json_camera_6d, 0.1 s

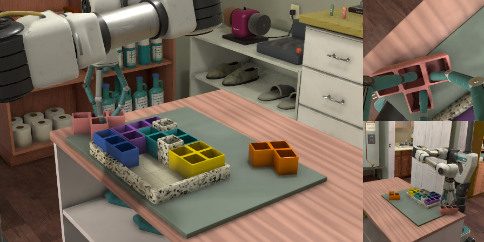R -198 -9 1449, -1 92 39, 81 23 -53, 26, tips 0 -19 199, 17 9 199, -17 10 199. Camera 605, 0 -92 -39
{"arm": {"position": [-0.198, -0.009, 1.449], "rotation": [0.580, -0.313, 0.752, 0.814, 0.233, -0.532], "gripper": 0.026, "thumb": [0.000, -0.019, 0.199], "index": [0.017, 0.009, 0.199], "middle": [-0.017, 0.010, 0.199]}}

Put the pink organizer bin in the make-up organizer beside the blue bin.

{"arm": {"position": [-0.194, -0.005, 1.449], "rotation": [0.580, -0.313, 0.752, 0.814, 0.233, -0.532], "gripper": 0.018, "thumb": [0.000, -0.015, 0.199], "index": [0.013, 0.007, 0.199], "middle": [-0.013, 0.007, 0.199]}}
